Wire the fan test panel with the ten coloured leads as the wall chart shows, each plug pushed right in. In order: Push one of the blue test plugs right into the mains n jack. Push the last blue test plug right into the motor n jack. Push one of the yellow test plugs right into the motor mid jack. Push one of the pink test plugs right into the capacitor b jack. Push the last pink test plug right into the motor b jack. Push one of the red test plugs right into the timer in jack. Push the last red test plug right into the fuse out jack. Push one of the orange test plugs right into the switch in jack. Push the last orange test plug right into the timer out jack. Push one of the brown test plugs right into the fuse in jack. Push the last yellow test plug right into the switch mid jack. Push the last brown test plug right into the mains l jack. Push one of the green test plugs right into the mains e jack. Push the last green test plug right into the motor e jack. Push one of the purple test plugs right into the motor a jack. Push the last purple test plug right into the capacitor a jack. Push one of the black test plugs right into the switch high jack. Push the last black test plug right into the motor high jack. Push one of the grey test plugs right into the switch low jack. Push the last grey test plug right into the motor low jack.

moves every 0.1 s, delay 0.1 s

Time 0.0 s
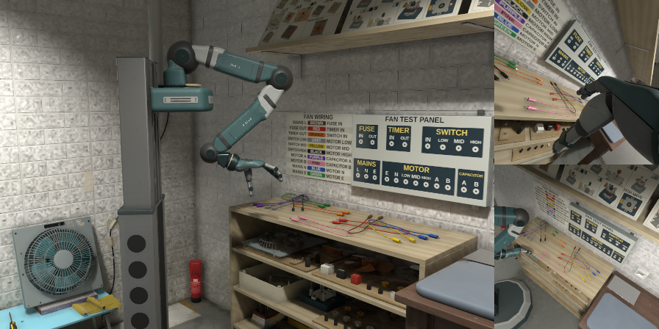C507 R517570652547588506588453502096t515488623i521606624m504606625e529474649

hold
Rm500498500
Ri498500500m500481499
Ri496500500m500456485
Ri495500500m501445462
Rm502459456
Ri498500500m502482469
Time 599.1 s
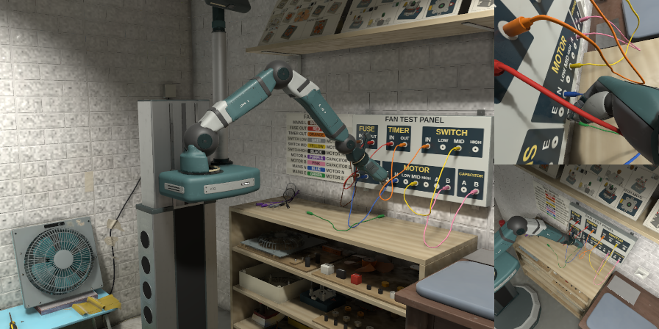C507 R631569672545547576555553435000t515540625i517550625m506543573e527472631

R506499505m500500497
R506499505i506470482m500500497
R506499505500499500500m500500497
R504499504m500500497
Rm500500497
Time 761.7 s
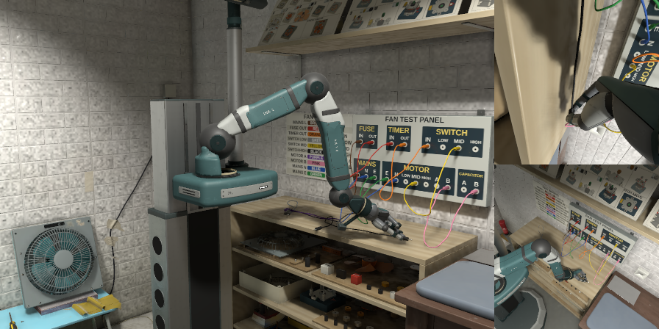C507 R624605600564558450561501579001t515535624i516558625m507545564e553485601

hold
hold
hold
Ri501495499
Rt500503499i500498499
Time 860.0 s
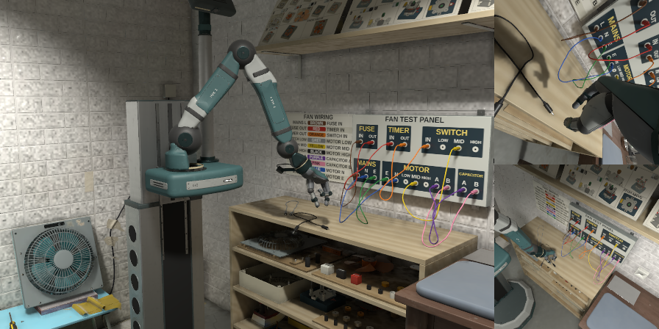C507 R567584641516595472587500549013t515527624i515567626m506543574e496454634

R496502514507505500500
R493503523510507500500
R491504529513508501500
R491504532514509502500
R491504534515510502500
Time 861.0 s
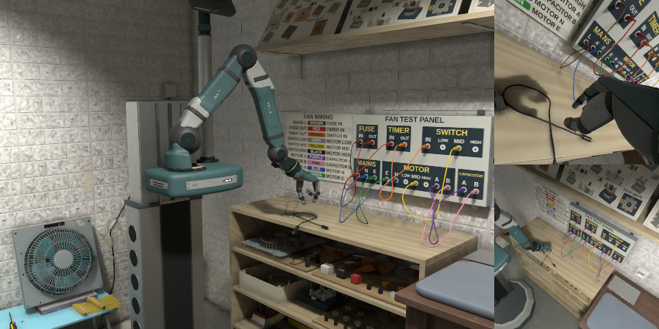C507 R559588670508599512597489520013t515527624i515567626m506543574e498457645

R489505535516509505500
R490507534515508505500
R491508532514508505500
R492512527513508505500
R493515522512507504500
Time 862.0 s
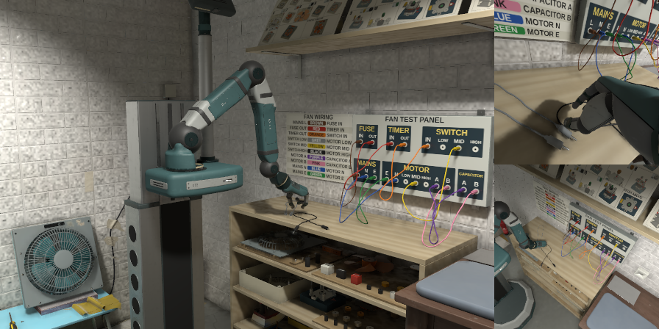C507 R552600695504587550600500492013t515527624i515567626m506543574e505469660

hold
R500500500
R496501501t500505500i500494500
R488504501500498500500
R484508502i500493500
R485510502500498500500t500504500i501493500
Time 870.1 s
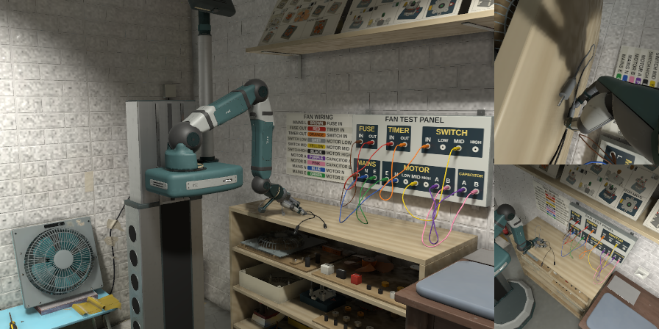C507 R556607700580559491512500599014t515527624i515569626m506543574e509485673

R500494499i500499500
R500483498i500499500
R500475494502503503500i500498500
R501474489505507507500
R504480485507510510500i500498499
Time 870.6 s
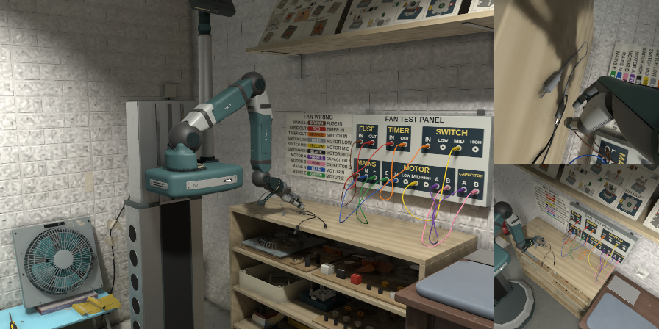C507 R556599698578562489515498599013t515527624i515568626m506543574e506478670

R507489483508512511500
R509495482508513510500
R509498481508513510500
R509499481508513510500
R510500481508513510500
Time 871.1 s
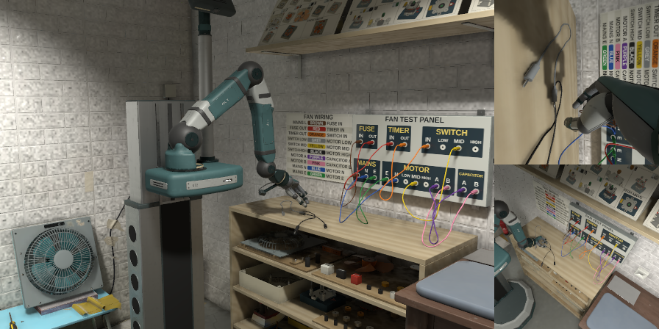C507 R559596689561577484538489592012t515527624i515566625m506544574e504469662

R511501481508514509500
R510501481508514509500
R510501481508514509500
R510501481508514508500
R510501481508514508500
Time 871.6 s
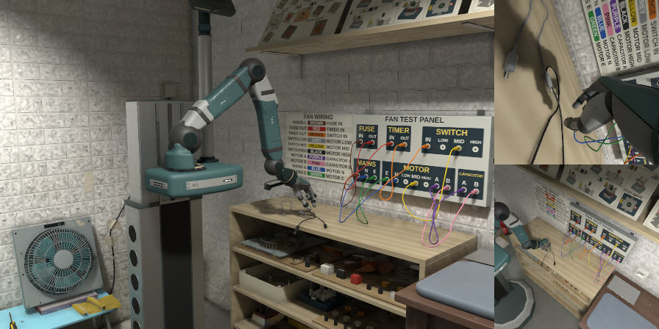C507 R564597679542589483563484576012t515527624i515566625m506544574e505467655

R510500480508514508500
R510500480508514507500
R510501481508515507500
R510502480508515507500
R509501480508515507500
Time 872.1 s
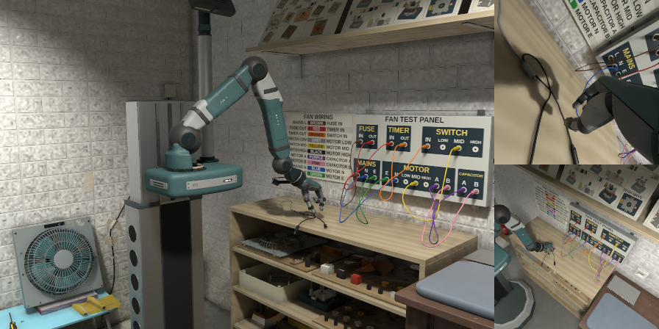C507 R568597670525596489583485554012t515527624i515566625m506544574e507466649

R509501480508515507500
R509501480508515507500
R509502480508515506500
R509502480508515506500
R509502480508515506500
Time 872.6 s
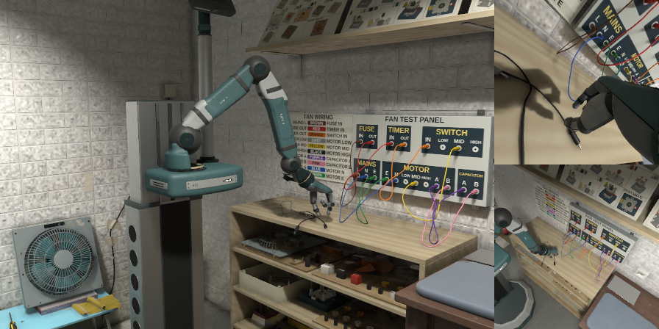C507 R572599660511599499596490526012t515527624i515566625m506544574e509467643

R509501480508515505500
R508501481507515505500
R508501482507514505500
R507502485506511504500
R505501488504508503500
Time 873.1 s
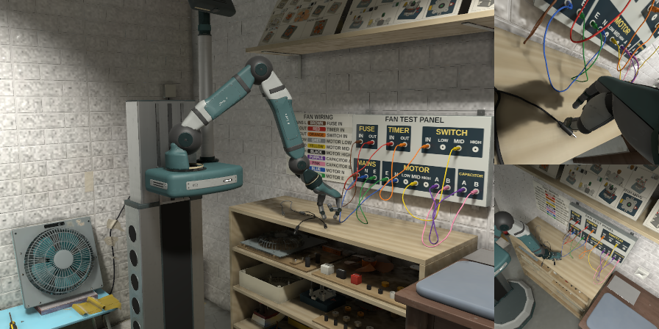C507 R577599651502599512600498498012t515527624i515566625m506544574e511467637

R503500493502505501500
hold
hold
R499500499
hold
R498501499
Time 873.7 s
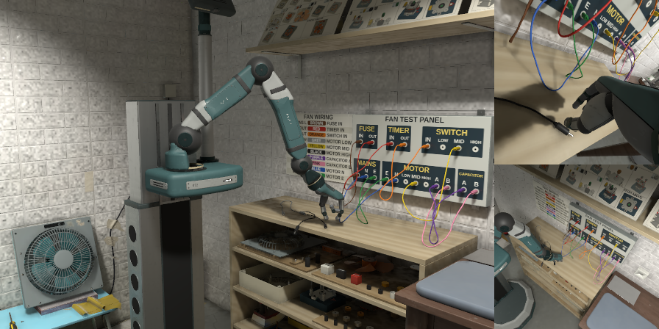C507 R578600648501599515600500492012t515527624i515566625m506544574e512468635

R490507500499498501500
R483512500498496501500
R486515500498497500500
R492516500499498500500
R498510501
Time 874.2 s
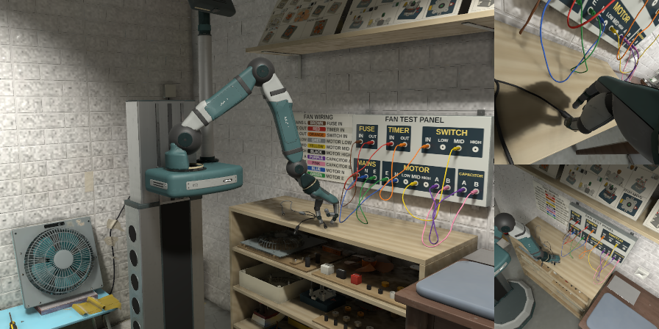C507 R572604648500599512600500495012t515527624i515566625m506544574e513470636

hold
R500501500
Rt501500500
Rt501505500i500497500
hold
Ri500497500
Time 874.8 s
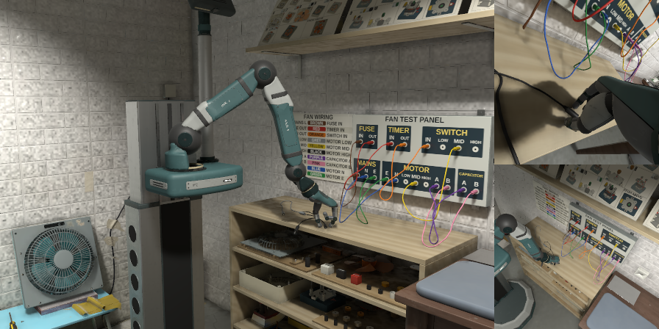C507 R572606648500599512600501496011t515528625i515565625m506544574e514471636

Rt500506500i500496501
hold
Rt500506500i500495500
Rt500506500i501493500
Rt500505500i501493500
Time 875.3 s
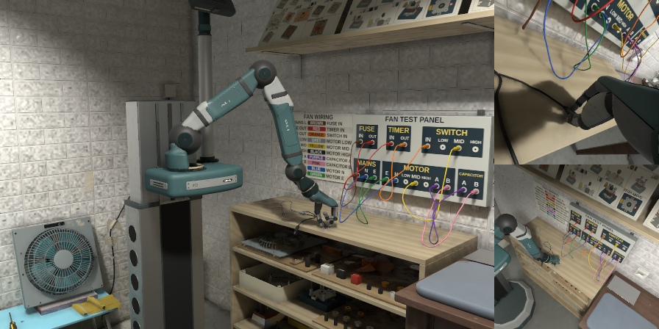C507 R572606648500599512600500496002t515535625i516561626m506544574e514471636

Rt500502499i501495499
Rt500505498i501493497m500500499
Rt501509497i502490496m501500497
Rt501511496i501489496
R500501500499499500500t501510497m500500497
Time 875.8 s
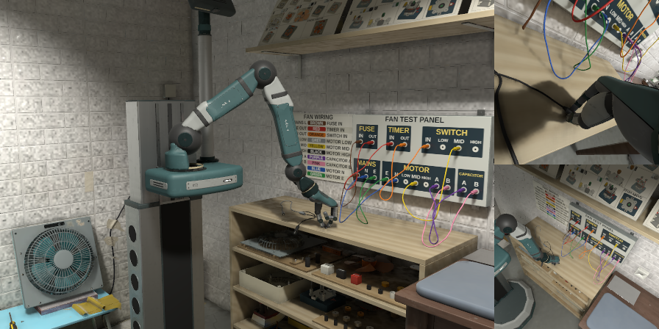C507 R572606648500599512600500496000t515536625i516558626m506544573e514471636

R503501501495493500500m500500497
R505501501491488500500m500500497
R506501501490485499500
R506501501489485499500i502491497m500500497
R506501501489485498500
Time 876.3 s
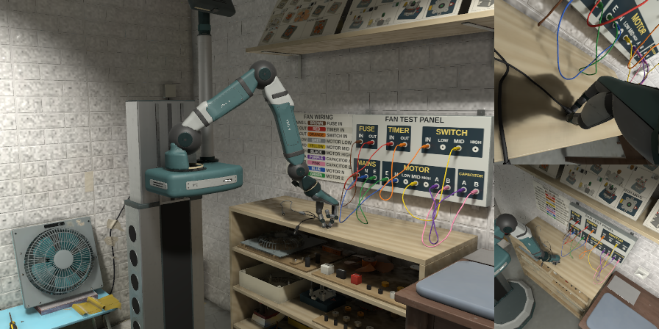C507 R574606648500600499599500514000t515536625i516557626m507544569e514471637

R506501501489485497500
R506502501489485497500m500500497
R505502500489485496500
R505502500489485495500
R505502500490486495500i500492497m500501498
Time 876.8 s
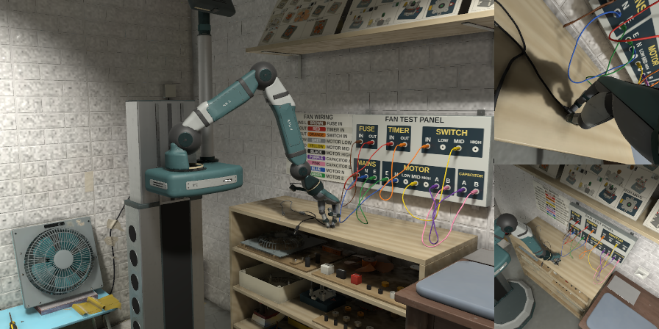C507 R577606648509598481591500541000t515535625i517557626m507544565e515472638

R505502500490486494500
R505502500489486494500
R504502500489486493500
R504502500490487492500
R504502500490488491500
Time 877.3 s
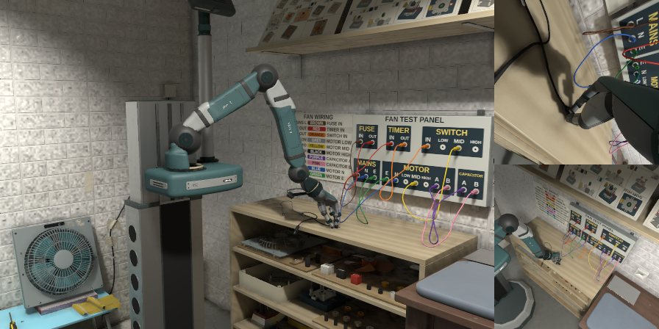C507 R580606648527590467578500563000t515536625i516557625m507545563e516474639

R504503499490488490500t503511496
R503503499490489489500
R503503499490489489500
R503503499490490488500
R503503499490491487500
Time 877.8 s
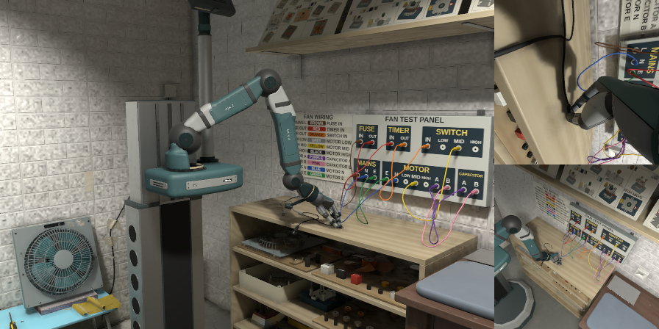C507 R583606647551576459563500577000t515537624i516558625m507545563e519478641

R503504499490492487500
R503504499491493488500t502506498i501493498
R502503500495496492500t500502500i500498500
Rt500499500i500501500
Rt500497500i500502500
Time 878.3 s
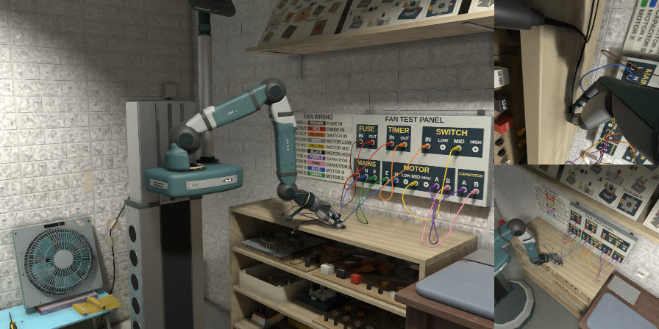C507 R585607647568559456554499584001t515536624i516559626m507545563e523485642

hold
hold
Ri500501500
Ri500502500
hold
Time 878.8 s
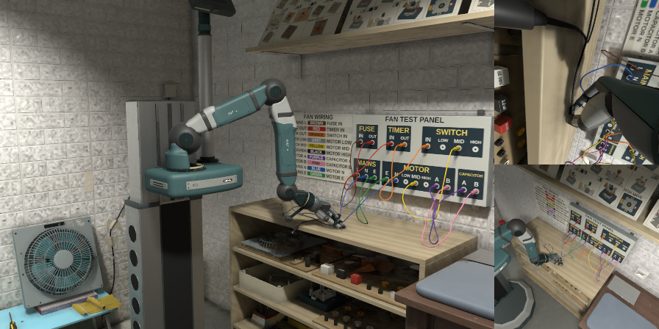C507 R585607647568559456554499584004t515534624i516560626m507545563e523486642

R498500501
R497500502t500504500i500495500m500498511
hold
R499501500t500504500i501493499
R499501500t501502499i501496498
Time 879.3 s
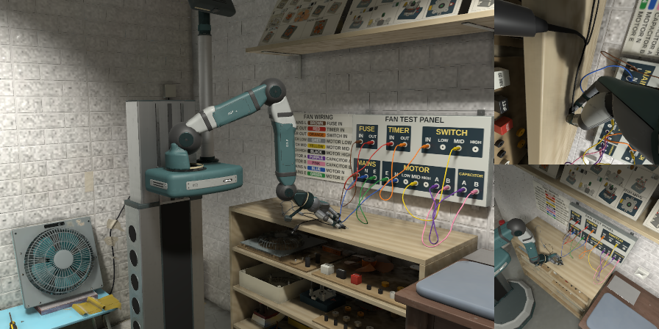C507 R584607647569559457554499584001t515535624i515560626m507543573e523486642

Rt501506498i501492497m500501499
Rt502509497i502490496m500500497
Rt501509497
Rm500500497
Rm500500497
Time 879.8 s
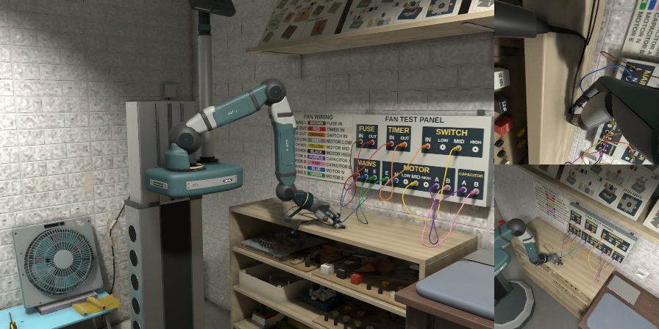C507 R584607647569559457554499584000t515536624i516558625m507543571e523486642

Rm500500497
hold
R499499500t502510497i502489497m500500497
R498495500t502513496i502487496m500500497
R498489501499499500500t502511496i502488496m500500497
R499484502t501507498i501493498m500500497
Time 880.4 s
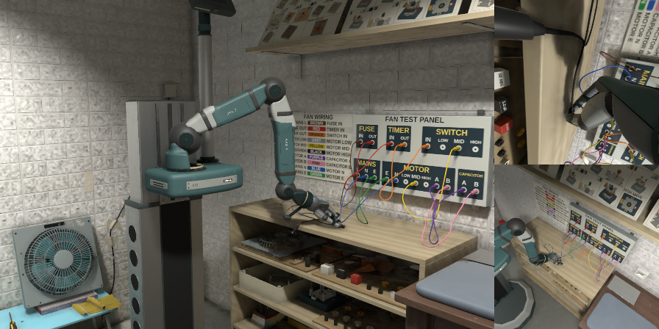C507 R583606647568559457554500584000t515536624i516558625m507544566e522485642

R499484501t501506498i501495498m500501498
R499490500
hold
Rm500500501
hold
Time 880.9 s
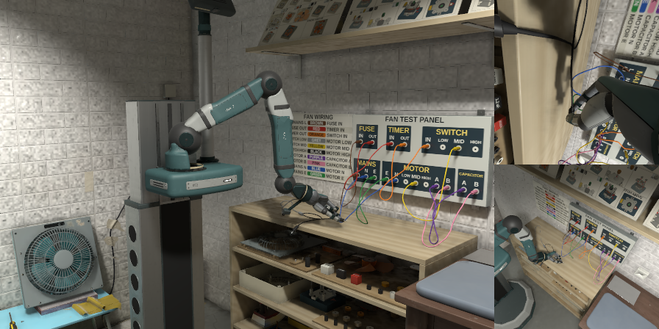C507 R583601648569558457553500585001t515535624i516558625m507545564e519479642

R500498500
R499493500496498501500
R498486500492496502500
R497480500489494502500
R497476499487492502500
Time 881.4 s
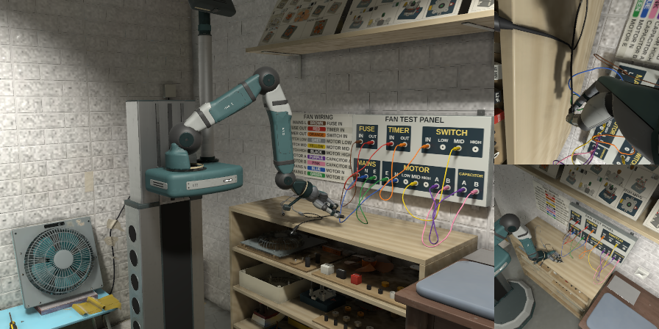C507 R583596648570556456549508587001t515535624i516558625m507544564e517476642

R498475499486491502500
R499475500486491502500
R500475501486491501500
R501476501487491501500
R502477501487491501500
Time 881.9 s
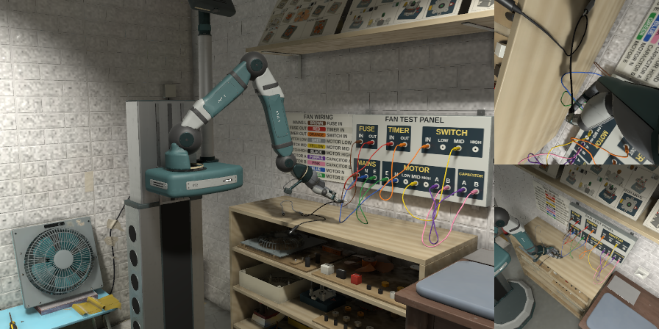C507 R582582648576546455533532589001t515535624i516558625m507544564e507464641

R503477502486490501500
R503477503486490501500
R503477503487490501500
R503477502487490500500
R504477502487489500500
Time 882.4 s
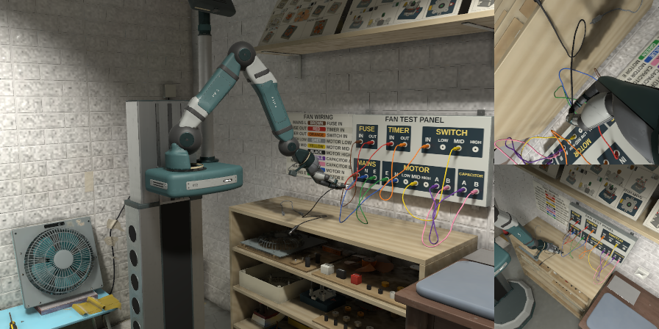C507 R584570650584537460516554583001t515535624i516558625m507544564e497455639

R504477503487489501500
R504476503487489501500
R504476502487489500500
R504476501487489500500
R504476502487489501500
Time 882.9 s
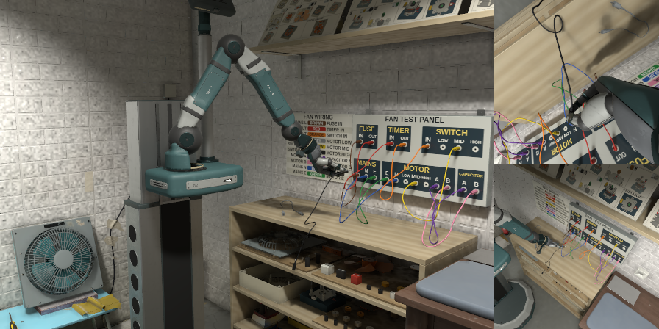C507 R586557652591529470499573568001t515536624i516558625m507544564e488449638

R504476502487488501500
R504476502487488500500
R504476501488489500500
R504476501488489501500
R504478501489489501500
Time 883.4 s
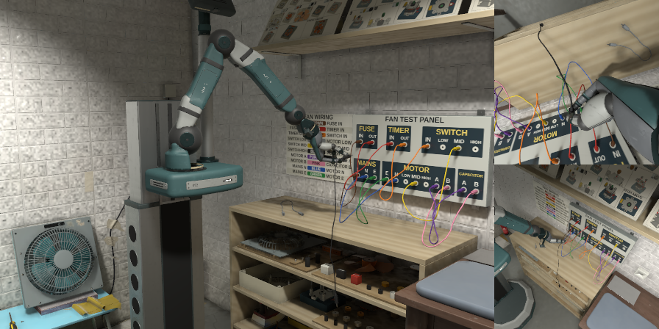C507 R588543654596524485485587547001t515536624i516558625m507544564e480446636

R504481501491491500500
R502487501494494500500
R501493500497497500500
hold
hold
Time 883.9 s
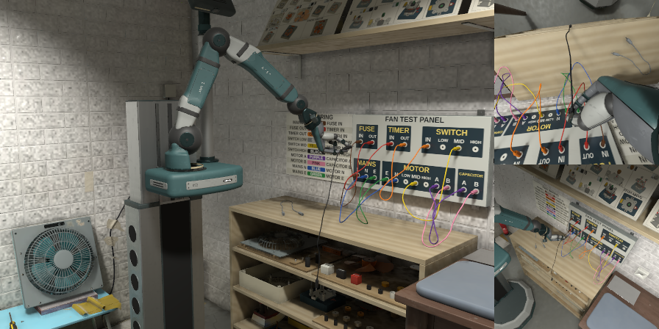C507 R590536655597524494480592534001t515536624i516559625m507544564e476444635

R500500500500500500500
hold
hold
Rt502507498
hold
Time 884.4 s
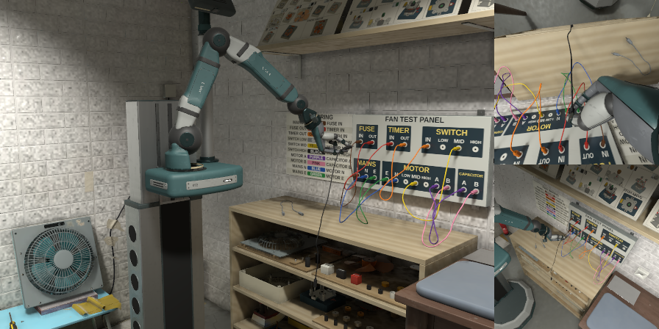C507 R590536655597524494480592534001t515536624i516559625m507544564e476444635

R498494501
R496484504500499498500
R494474507501498497500
R492468509501498496500
R491466509501497496500
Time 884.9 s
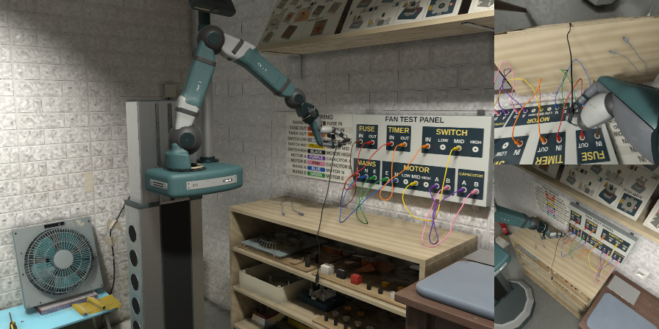C507 R588528657598521496482592534001t516536624i516559625m507544564e471442634

R491466509501497496500
R492466510501498496500
R492466510501498496500
R491466510501497496500
R491466510501497495500
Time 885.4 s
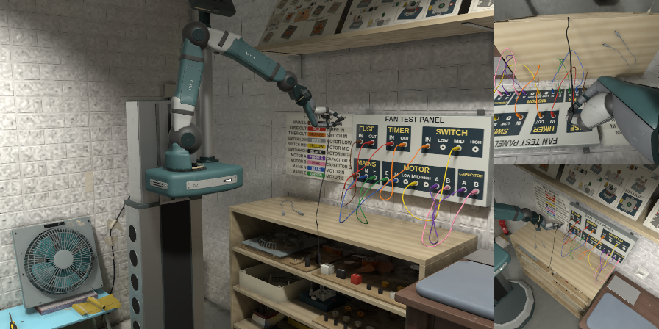C507 R583509662599513501487593535001t516536624i516559625m507544564e459440632

R491467509502498495500
R490467510502498495500
R489467511502497495500
R489467510502497494500
R489467510502497494500
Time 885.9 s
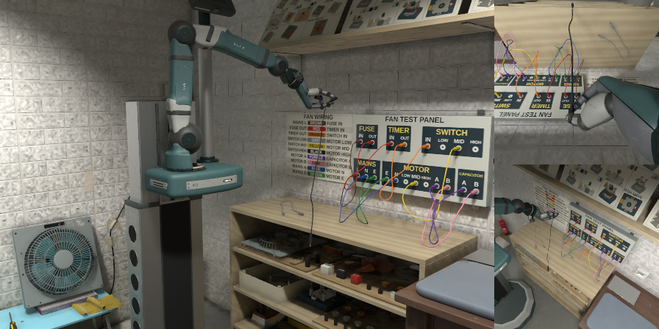C507 R578491668600504506494592538001t516536624i516559625m507544564e448439628

R489468510502497494500
R490471509502497495500t499506498
R492476508502498496500
R496484506
R498494502500499499500
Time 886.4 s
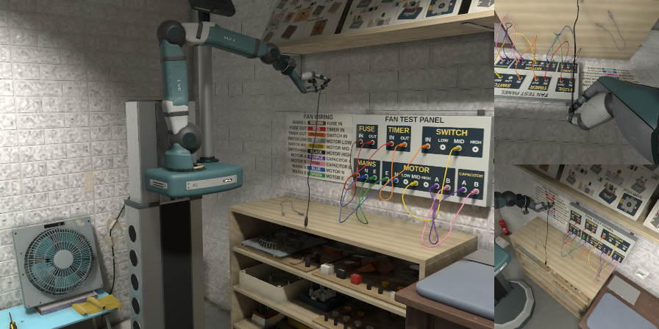C507 R573475672599494511501591541001t516536624i516559625m507544564e440439625

hold
R500500500
hold
hold
hold
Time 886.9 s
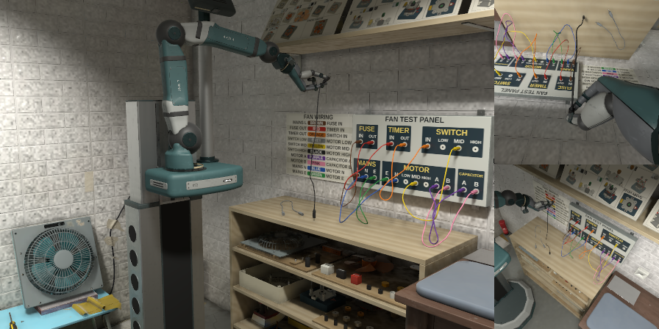C507 R573474673599494511501591541001t516536624i516559625m507544564e439439625

hold
hold
hold
hold
hold
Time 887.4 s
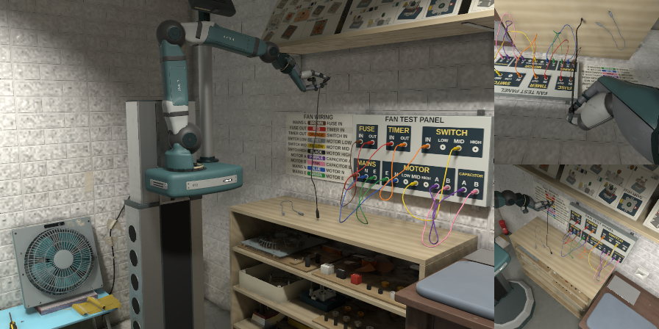C507 R573474673599494511501591541001t516536624i516559625m507544564e439439625

hold
hold
hold
hold
R500501499
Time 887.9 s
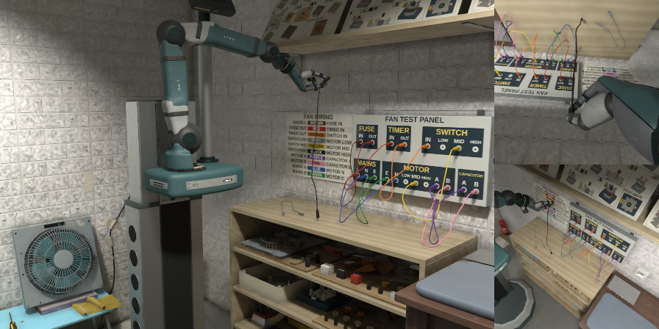C507 R573474673599494511501591541001t516536624i516559625m507544564e439439625

R504506493500502501500
R509511486499504502500
R513515482499505503500
R514519481499505504500
R513521481499505504500
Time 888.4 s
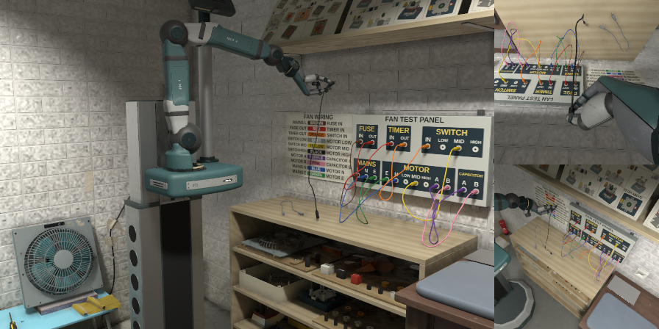C507 R577480667600498506500592540001t516536624i516559625m507544564e442439626

R512522482498505504500
R512523483498504504500
R512524484499504504500
R512524484499504504500
R511524484499504505500
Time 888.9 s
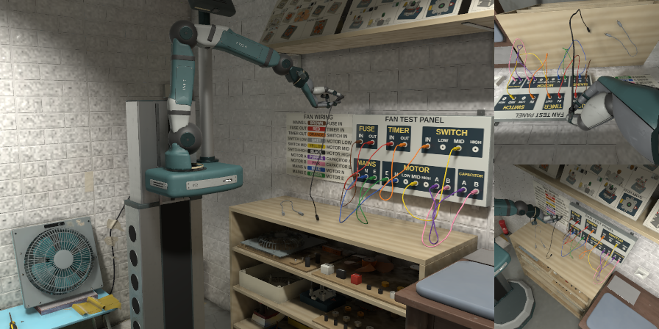C507 R584493658600505498496592538001t516536624i516559625m507544564e449439629

R511525484499504505500
R512524484499504504500
R511521485499503503500
R508518488499503503500m500500499
R504511493
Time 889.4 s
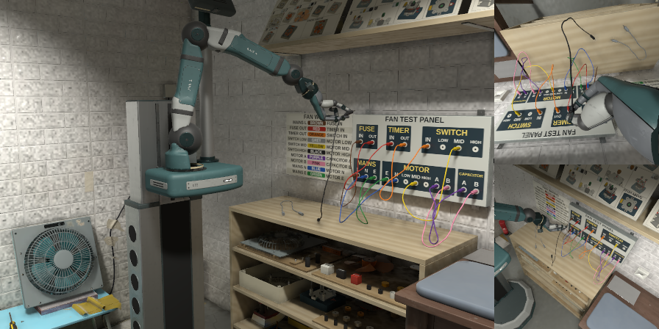C507 R590506650599513491491593536001t516536624i516559625m507544564e459440631

hold
hold
hold
hold
hold
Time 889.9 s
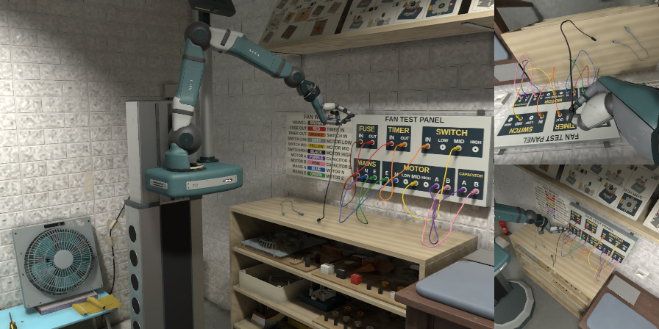C507 R590507648599514490491593536001t516536624i516559625m507544564e461440631

hold
hold
hold
hold
hold
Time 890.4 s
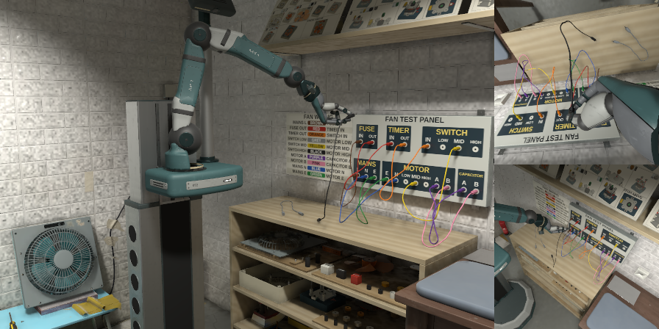C507 R590507648599514490491593536001t516536624i516559625m507544564e461440631

hold
B501500500
B506500500
B515500500
B526500500
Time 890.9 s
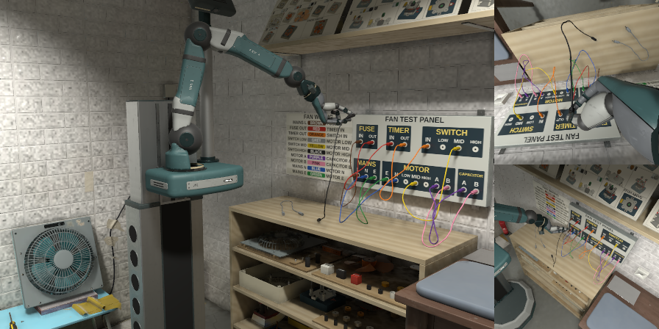C507 R591507647599513490491593536001t516536624i516559625m507544564e462440630

B536500501
B545500502
B552500502
R501500499 B559500502
B563500502
